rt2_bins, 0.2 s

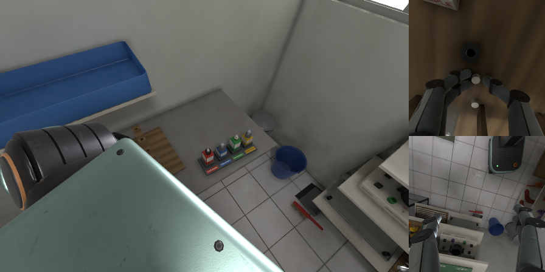R 374 -404 368, 0 0 -100, 0 100 0, 126, tips 0 -75 146, 12 74 147, -12 74 147. L 182 580 25, 0 0 -100, 16 99 0, 20, tips 0 19 145, 12 -18 147, -12 -18 146. Base. Head 40 55. Camera 106 46 875, 44 37 -82, 64 -77 0

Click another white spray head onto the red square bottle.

0 128 128 128 128 128 128 0 128 128 128 128 128 128 128 128 128 128 128 129 128 128 128 235 128 126 128 128 130 128 128 131 128 128 128 128 128 128
